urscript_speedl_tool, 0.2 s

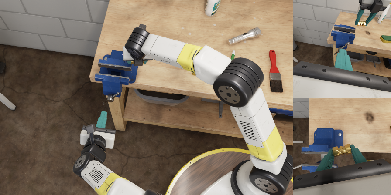R -38 1090 662, -6 95 32, 100 3 7, 51. L -156 1065 410, 5 53 85, 99 10 -12, 0. Camera 1261, 0 91 41, 100 0 0

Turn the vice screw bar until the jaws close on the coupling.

speedl(in_tool([-0.029, -0.221, -0.017, -0.05, -0.74, 0.57]), a=5) # right
rq_move(159) # right
speedl(in_tool([-0.007, -0.035, 0.223, 0.14, -0.22, -0.44]), a=5) # left
rq_move(255) # left
